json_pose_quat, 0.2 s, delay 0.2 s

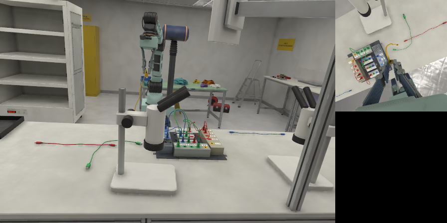R 532 -73 446, 15 -2 -99, -16 -99 0, 15. Base. Camera 1758 -69 606, -95 10 -31, 8 99 8
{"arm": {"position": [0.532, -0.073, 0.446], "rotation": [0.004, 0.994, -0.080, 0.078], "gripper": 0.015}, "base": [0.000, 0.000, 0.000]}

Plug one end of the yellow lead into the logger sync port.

{"arm": {"position": [0.532, -0.003, 0.488], "rotation": [-0.094, 0.930, -0.339, 0.107], "gripper": 0.000}}
